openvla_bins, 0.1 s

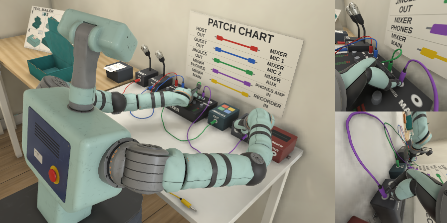R 316 94 1240, 35 53 77, -70 -41 59, 0, tips 8 46 98, 15 37 103, 5 38 53. L 157 -70 1472, 74 29 60, 42 49 -76, 0, tips 19 -26 106, 16 -33 102, 5 -37 55. Base. Camera 1554, 3 -85 -53

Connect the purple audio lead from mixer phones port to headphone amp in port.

128 128 128 128 128 128 0 128 128 128 128 128 128 128 128 128 127 126 128 128 128 128 0 128 128 128 128 128 128 128 128 129 128 128 128
